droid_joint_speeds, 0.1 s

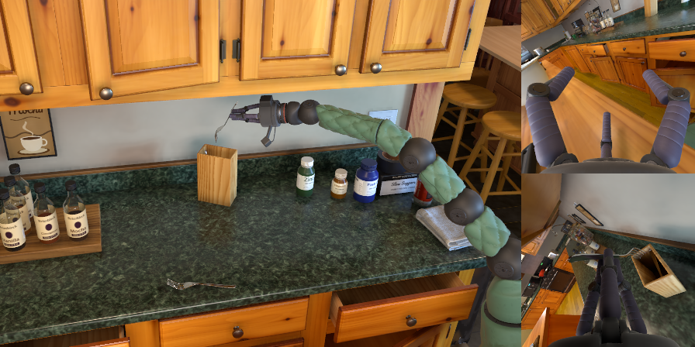R joints 95 34 -11 49 67 23 -54, 57 -1065 345, 28 -94 -19, -94 -23 -23, 12. L joints 15 19 22 101 66 79 44, 486 69 135, 6 -100 -7, -99 -7 11, 102. Torso joints 150. Camera 1432 -213 1133, -75 -41 -53, -50 86 4

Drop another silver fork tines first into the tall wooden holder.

[-0.05, 0.20, -0.05, -0.30, -0.91, -0.12, 1.48, 1.00, 0.00, 0.00, 0.00, 0.00, 0.00, 0.00, 0.00, 0.00, 0.000]
